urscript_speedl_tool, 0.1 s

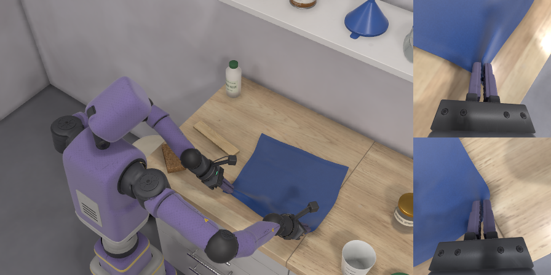R 250 1408 833, 62 71 34, 48 0 -87, 4. L 24 1408 985, 65 75 -12, -18 0 -98, 4. Camera 1438, -3 76 65, 100 3 0

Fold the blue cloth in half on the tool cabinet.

speedl(in_tool([-0.013, 0.006, -0.200, -0.01, -0.08, 0.00]), a=5) # right
rq_move(245) # right
speedl(in_tool([0.006, 0.074, -0.163, 0.08, -0.01, -0.05]), a=5) # left
rq_move(244) # left
